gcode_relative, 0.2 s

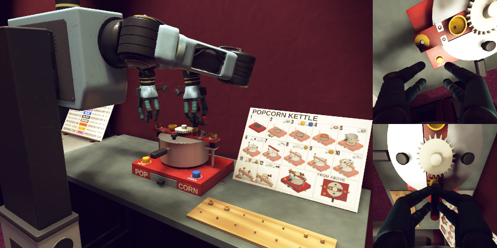R 463 -129 1056, 0 -14 -99, 100 0 0, 0, tips 19 -8 130, 19 4 128, -19 11 132, -19 -11 132. L 403 69 1052, 0 0 -100, -41 -91 0, 33, tips 18 25 131, 19 -25 131, -19 -25 131, -19 25 131. Base. Camera -400 -687 1301, 79 56 -25, 57 -82 -1

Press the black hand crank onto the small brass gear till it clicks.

T1 G91 G1 X0.0 Y0.0 Z0.0 A0.0 B0.0 C0.0 S18.4
T1 M100 (thumb) 0.0 -1.8 0.9
T1 M100 (index) 0.0 4.3 1.4
T1 M100 (ring) 0.0 1.5 -0.2
